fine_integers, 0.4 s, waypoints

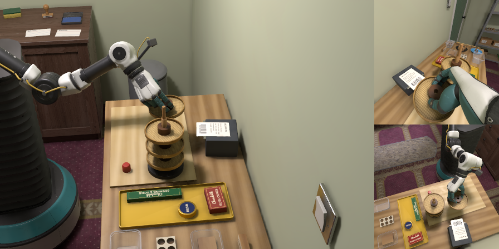R 643 -495 170, 55 2 -84, 3 -100 0, 34, tips 15 20 124, 24 68 125, 6 71 125, -9 40 58, -21 41 52. Base. Camera 349 -1749 1095, 22 75 -62, 96 -28 0
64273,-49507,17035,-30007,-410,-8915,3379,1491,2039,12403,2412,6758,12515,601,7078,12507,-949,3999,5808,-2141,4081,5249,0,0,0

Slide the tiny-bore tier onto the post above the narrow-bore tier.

63586,-51864,25959,-30181,324,-8877,1897,1705,4221,11904,2281,5741,12290,592,6134,12227,-1044,4168,5630,-2128,4126,5143,-1,-6,0
